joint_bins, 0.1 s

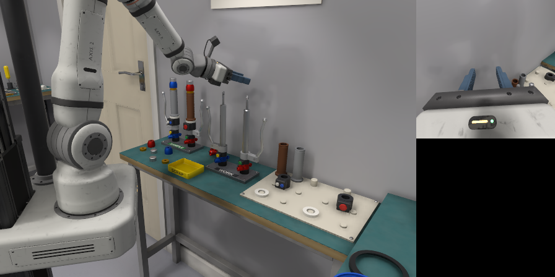R joints -42 7 129 54 -39 -29, 544 284 327, 94 16 -31, 13 -98 -12, 47. Torso joints 419. Camera 223 -719 499, 18 92 -35, 98 -20 0

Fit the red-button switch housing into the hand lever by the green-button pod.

143 130 127 104 139 152 110 128
